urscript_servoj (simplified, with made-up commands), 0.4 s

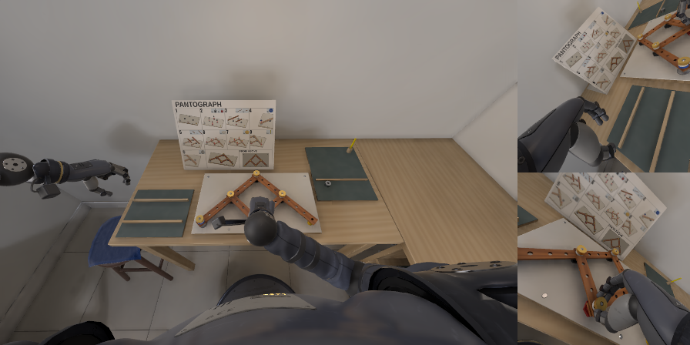R joints 9 12 -56 128 -21 -107 59, 358 -38 71, 0 0 -100, 98 -19 0, 18, tips 15 31 124, 24 63 125, 6 64 125, -10 42 56, -22 42 51. L joints 100 80 -118 95 116 -41 -43, 501 413 152, 0 0 -100, -74 68 0, 41, tips 15 -19 124, 24 -75 125, 6 -75 125, -10 -40 65, -21 -39 59. Torso joints 737. Base. Head -9 53. Camera 123 -10 641, 60 -9 -80, -15 -99 0
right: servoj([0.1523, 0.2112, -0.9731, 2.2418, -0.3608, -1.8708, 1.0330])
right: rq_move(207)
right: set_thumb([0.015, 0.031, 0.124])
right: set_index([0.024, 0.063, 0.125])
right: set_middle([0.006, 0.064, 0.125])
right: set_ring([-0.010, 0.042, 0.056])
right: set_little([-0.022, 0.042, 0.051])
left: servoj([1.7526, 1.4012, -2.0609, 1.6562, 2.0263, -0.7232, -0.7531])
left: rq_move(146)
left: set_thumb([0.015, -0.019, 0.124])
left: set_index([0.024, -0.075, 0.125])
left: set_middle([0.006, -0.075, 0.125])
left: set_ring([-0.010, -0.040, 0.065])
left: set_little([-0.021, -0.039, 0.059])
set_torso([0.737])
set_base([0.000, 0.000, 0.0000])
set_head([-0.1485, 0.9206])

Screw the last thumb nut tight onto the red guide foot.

right: servoj([0.0903, 0.0397, -0.9300, 2.1445, -0.6048, -2.0085, 1.1560])
right: rq_move(185)
right: set_thumb([0.015, 0.026, 0.124])
right: set_index([0.024, 0.068, 0.125])
right: set_middle([0.006, 0.070, 0.125])
right: set_ring([-0.009, 0.041, 0.056])
right: set_little([-0.021, 0.042, 0.051])
left: servoj([1.7534, 1.4001, -2.0611, 1.6573, 2.0242, -0.7228, -0.7498])
left: rq_move(145)
set_base([0.000, 0.000, -0.0001])
